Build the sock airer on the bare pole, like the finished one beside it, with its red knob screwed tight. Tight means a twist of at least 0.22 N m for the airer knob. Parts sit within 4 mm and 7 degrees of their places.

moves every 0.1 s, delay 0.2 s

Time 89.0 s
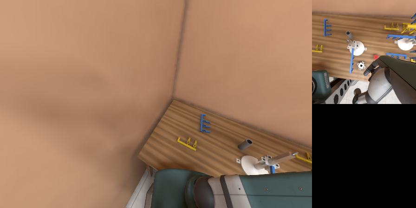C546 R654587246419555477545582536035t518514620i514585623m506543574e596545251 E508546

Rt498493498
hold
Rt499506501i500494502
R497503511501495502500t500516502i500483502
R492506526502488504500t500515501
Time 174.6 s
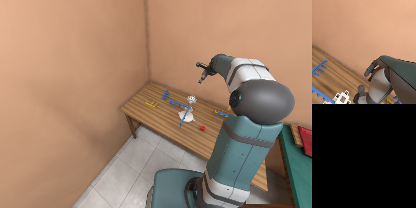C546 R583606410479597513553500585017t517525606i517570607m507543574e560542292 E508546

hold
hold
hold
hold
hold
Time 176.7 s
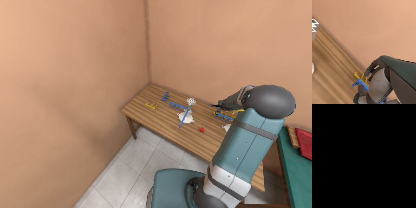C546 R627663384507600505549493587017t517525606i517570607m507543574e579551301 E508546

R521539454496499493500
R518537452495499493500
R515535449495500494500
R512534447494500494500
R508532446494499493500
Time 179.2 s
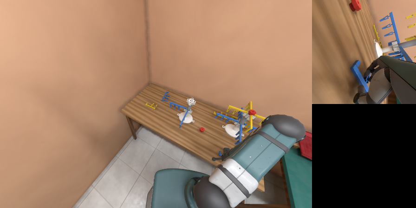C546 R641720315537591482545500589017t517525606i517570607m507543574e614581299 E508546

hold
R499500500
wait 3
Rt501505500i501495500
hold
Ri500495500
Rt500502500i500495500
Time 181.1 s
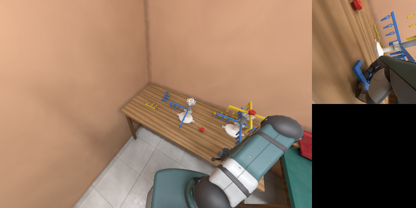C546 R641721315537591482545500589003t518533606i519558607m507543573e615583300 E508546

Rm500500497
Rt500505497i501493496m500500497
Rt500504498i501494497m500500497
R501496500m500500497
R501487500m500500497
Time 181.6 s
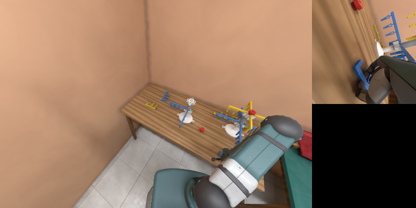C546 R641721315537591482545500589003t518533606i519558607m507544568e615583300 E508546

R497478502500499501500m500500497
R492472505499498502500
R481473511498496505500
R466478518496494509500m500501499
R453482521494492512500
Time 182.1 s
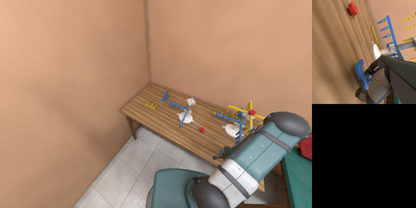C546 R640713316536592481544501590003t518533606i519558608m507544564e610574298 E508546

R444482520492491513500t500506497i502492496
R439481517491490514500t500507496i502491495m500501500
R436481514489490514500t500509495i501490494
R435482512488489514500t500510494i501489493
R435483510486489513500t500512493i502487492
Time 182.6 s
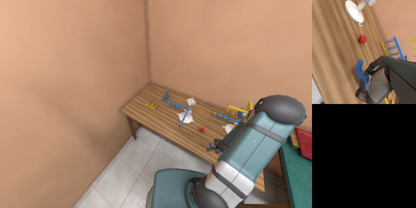C546 R614702325520595475528519594003t518533606i520558608m507545563e591558301 E508546

R434482509484489512500
R433481508482489511500t501511494
R433478506480489509500
R435475504479488507500
R437472500478488505500
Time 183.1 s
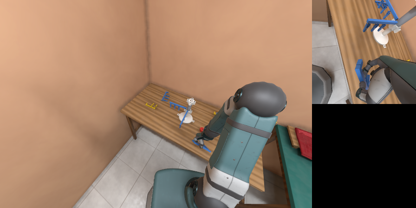C546 R580692328507588452501548588003t518534606i524558608m507545563e570549302 E508546

R441469495478488502500
R447465490479489500500
R453462486480489498500
R460464486481490497500
R468467487484492496500t502511494
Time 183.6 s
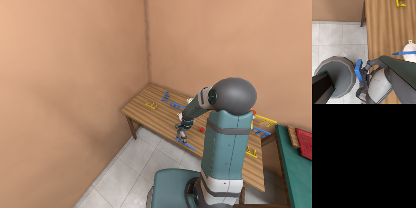C546 R547675325515564425481576562003t518534606i524558608m507545563e550545300 E508546

R476472489487494496500
R483477490491495497500
R490485494494497498500
hold
R501499500498500500500t503510494i497489492
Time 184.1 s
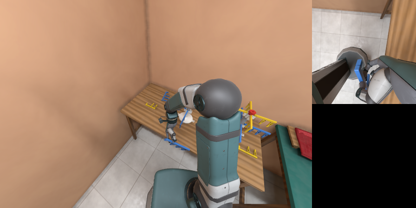C546 R530658318531542415480591537003t518534606i524558608m507545563e539544296 E508546

Rt503505497i496492495m500500499
Rt503503498i497494496
Ri499494497 B502500498
Rt500504498i501495497 B507500490
B515500479
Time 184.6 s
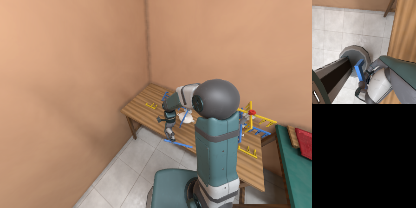C546 R530656317532539414480592534003t520533606i519558608m507545562e539544296 E508546

R501500502 B524499469
B532499462
B538499456
B543499447
B548498437
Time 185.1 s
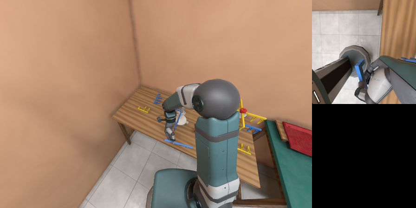C546 R530656317532539414480592534003t520533606i519558607m507545562e539544296 E508546

R502501501 B551498430
B553497427
B555497425
B554497425
B552497427
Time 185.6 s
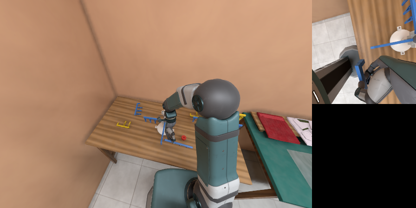C546 R530656317532539414480592534003t520533606i519558607m507545562e539544296 E508546

R500499499 B549498430
Rt499504498m500500501 B545498436
B540498442
B534499451
B527499462
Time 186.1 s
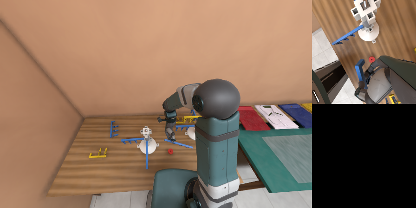C546 R530656317532539414480592534003t520533606i519558607m507545562e539544296 E508546

B519500472
B510500483
R498500498
hold
hold
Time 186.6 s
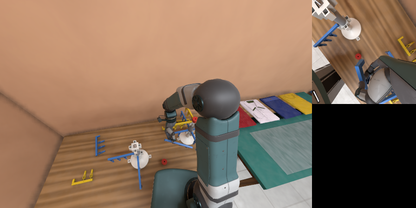C546 R530656317532539414480592534004t520533606i519558607m507545563e539544296 E508546

hold
hold
hold
hold
R494498488497499497500
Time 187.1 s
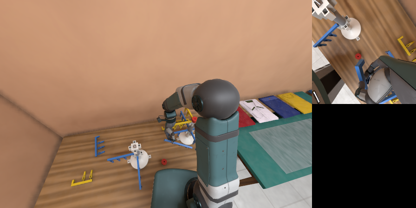C546 R530657317532539414480592534004t520533606i519558607m507545563e539544296 E508546

R488496475493499494500
R486494467492498491500t499503498
R487493467492498490500t499505497i501493496
R491493471493498491500t499506496i502492495
R495495478495499493500t499508496i502490495
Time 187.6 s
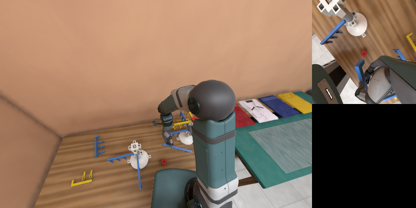C546 R526655308537530412487596527004t519533606i519558607m507545563e535544295 E508546

R498497488497500496500t500509495i502489493
Rt500505497i501492496m500500499
Rt499503498i501494497
R501500501
hold
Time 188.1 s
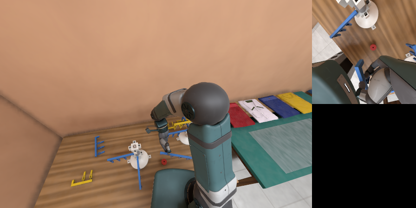C546 R523652298541519411497598519003t519533606i518558608m507545563e531544293 E508546

Rt500503498
R495502504499499500500
R486506512498497499500
R477512519497495498500
R470516523496493498500
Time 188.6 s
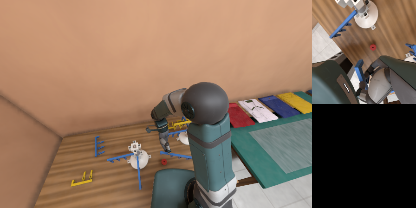C546 R522652299542518411497598519003t518533606i518558608m507545562e530544294 E508546

R465521523496492498500t500504498i502493496m500500501
R461526521496492497500t500505497i502492495
R461528518496492497500t500507496i502491494
R465527513496493497500t500508496i501489494
R472525508497494498500t501510495i502488493
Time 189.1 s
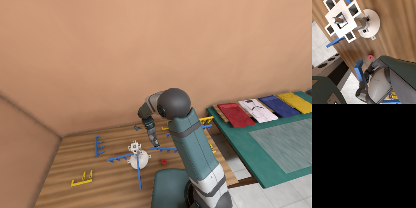C546 R506662310553510416500599512003t518533606i519558608m507545563e515559306 E508546

R480524504498496498500t501511494i503487492
R488521502499497499500
R496517501t501513493i500485491
R500511501t500510496i502488494
Rt500506497i502492496m500500499
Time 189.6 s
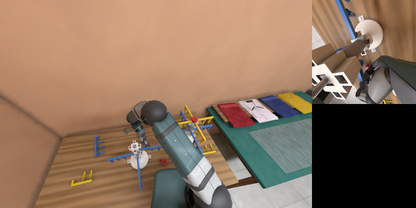C546 R493675315562503422503600506003t518533606i518558608m507545563e501577312 E508546

R501501500t500506497
hold
hold
R497501501500499501500
R494503501500498501500
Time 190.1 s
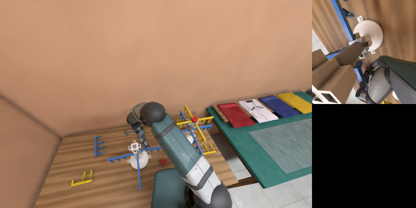C546 R492678315562503422503600506003t518533607i520558608m507545562e501579312 E508546

R492505501501498501500
R493505501501498501500
R497504500
R502504498500500500500
R503504498
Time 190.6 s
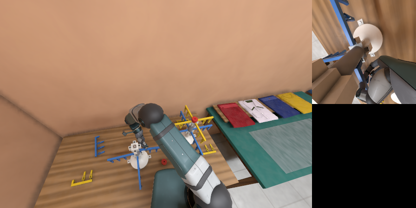C546 R490679315564505424501600507003t518533607i520558608m507545562e499581312 E508546

R503503499
R501503500
R500503501
R499504501
R500504500
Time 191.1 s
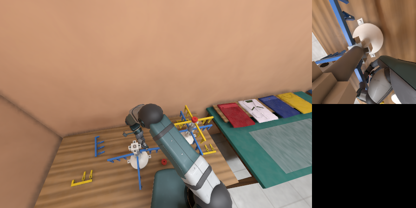C546 R490681315564505424501600507003t518533607i520558608m507545562e498582312 E508546

hold
R499501500t502507497i500491495m500500501
Rt503509496i501490494
Rt503511495i502488493
Rt501507497i501492495
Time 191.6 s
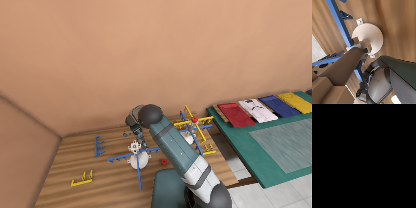C546 R490683315564505424501600507003t517533607i519558608m507545562e498583313 E508546

Ri500492495
R500502501t501509496i500490494
R501505501t501506497i502493496
R502506501500501500500
R501507501t501507496i502492495
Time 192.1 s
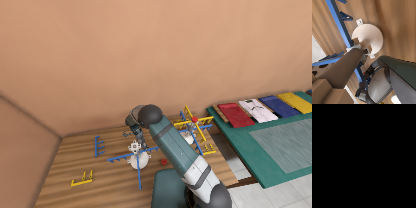C546 R490683315564505424501600507004t518533607i518557608m507545563e498584313 E508546

R500507501t501506497
R500506500
R500504500i500493496
hold
hold
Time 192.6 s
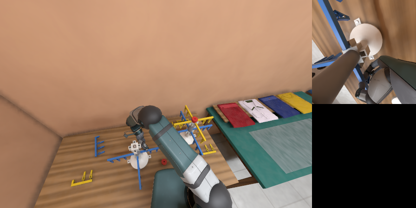C546 R490687316564505423501600507004t518533607i520557608m507545563e498586314 E508546

Rt501508496i502491495
Rt501509495i502490494
Rt500506497i501493496
Rt500501500i500499500
Rt500498500i500502500
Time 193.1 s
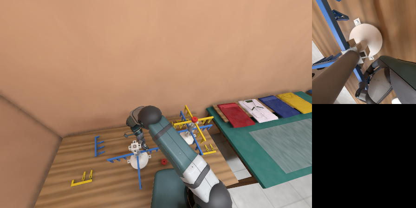C546 R490687316564505423501600507004t518533607i519557608m507545563e498587314 E508546

Rt500495501i499504500
Rt500492499i499509499m500499502
Ri499510499m500499505
Rt499498499i499506499m500500506
Rm500500506
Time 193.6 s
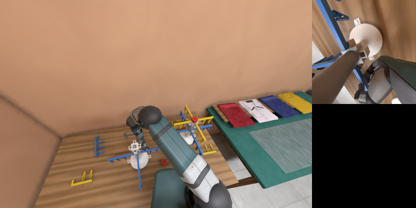C546 R490687316564505423501600507011t518528607i518562608m507545563e498587314 E508546

Ri500499500m499500506
Rm499499505
Rm500499503
hold
R499500502
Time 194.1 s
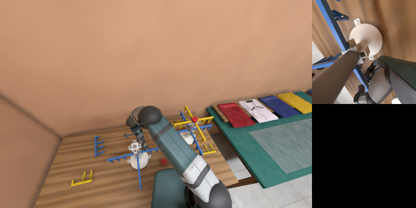C546 R490687316564505423501600507015t517526606i517568607m506544573e497587314 E508546

R495500507
R489500513
R483500519500500501500
R478503523502498504500
R472509525504494510500
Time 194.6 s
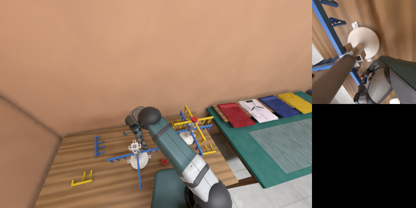C546 R487687320564505423501600507015t517526606i517567607m506543574e497589315 E508546

R465515525507490516500
R457518527509487520500
R452518528510484522500
R449516529511483523500
R448512528512482522500
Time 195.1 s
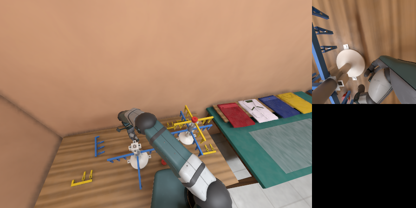C546 R468695334571530436474595516015t517526606i517567607m506543574e493599315 E508546

R447508527513482522500
R446505525513482521500
R446501523513482520500
R449498521513482518500
R455495517512485515500
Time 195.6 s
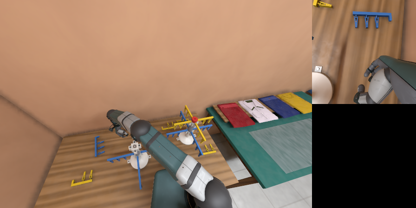C546 R440701350568567470435574518015t517526606i517567607m506543574e487607311 E508546

R462495513510488513500
R470494510508490510500
R480496506506493507500
R490497503
R497499501501499501500
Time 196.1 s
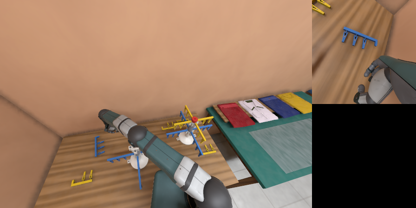C546 R419699358554584499416553512015t517526606i517567607m506543574e483614307 E508546

hold
hold
R489507501504495505500t500498500i500502500
R476515501509489510500
R465520500514484514500
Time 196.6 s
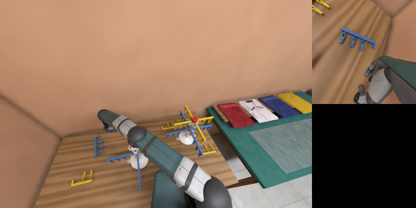C546 R417699359551586502415551511015t517526606i517568607m506543574e483614307 E508546

R458521499518481517500
R456518497520480518500
R455514494522480518500
R457508490523480519500
R460503486524481518500
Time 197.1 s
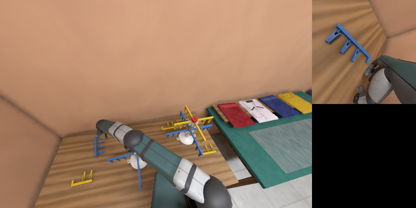C546 R396709360520590540403525493017t517524606i517569607m506543574e480615302 E508546

R464497483525483518500
R469494481524485517500
R477492482520488514500
R486492486515492510500
R493495492508496506500
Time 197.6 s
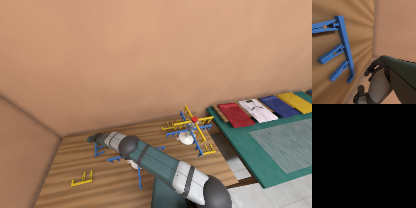C546 R375708354477564573405503468017t517524606i517569607m506543574e475616295 E508546

hold
R500500499
hold
R500501500
R500511500
R499520499
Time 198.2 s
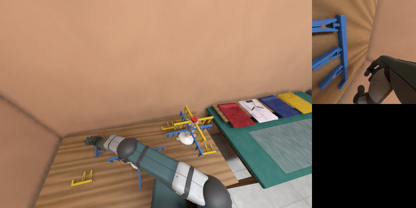C546 R372706351469555578407500463017t517524606i517569607m506543574e474616293 E508546

R499524499
R500523499
R501518499
R500512499
R500507499
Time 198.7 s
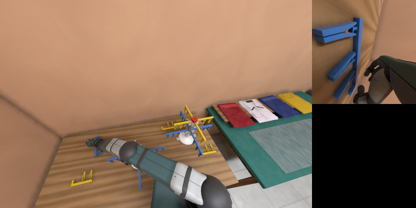C546 R372715351469555578407500463017t517524606i517569607m506543574e475626293 E508546

R500506499
hold
hold
hold
hold
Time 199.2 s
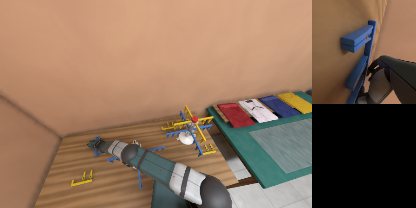C546 R372720351469555578407500463017t517524606i517569607m506543574e475631292 E508546

Rt500505500i500495500
hold
Ri500495500
Ri501495500
Rt500501500i500495500
Rt501502500i501495500
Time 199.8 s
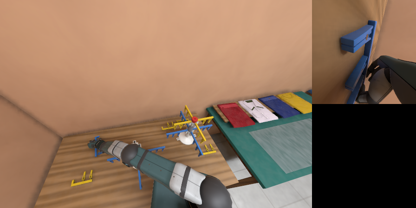C546 R372720351469555578407500463010t517529606i518564607m506543574e475631292 E508546

Rt501503500i501495500
Rt500504500i500495500
Rt500504500i500495500
Rt500502499i500498499
Rt501507496i502493495m500500497
Rt502512493i503489492
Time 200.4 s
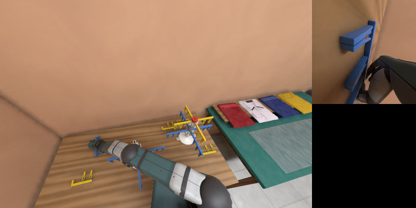C546 R372720351469555578407500463004t518532607i518558609m507543574e475631292 E508546

Rt501513493i502488492m500500497
Rt501514493i501486492m500500497
Rm500500497
R502506500m500500497
Rt503514492m500500497
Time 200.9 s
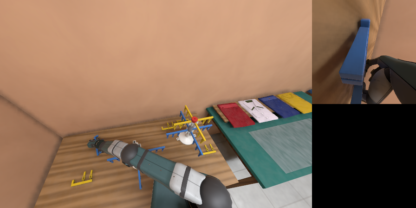C546 R371718351469555578407499463002t517533606i524557608m507543570e475631293 E508546

R501499500
R500492500i503485490m500500497
R500482501
R503472503499501499500
R507467507498502499500m500501498
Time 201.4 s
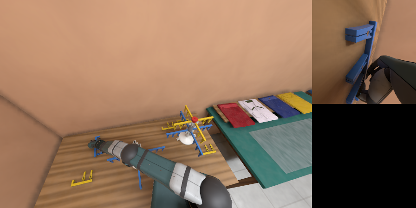C546 R372718351469555578407500463002t518533607i518558609m507543566e475630292 E508546

R515463517494506499500
R524461525490509499500
R533457528488512498500
R540456528487513498500
R545456525487514498500
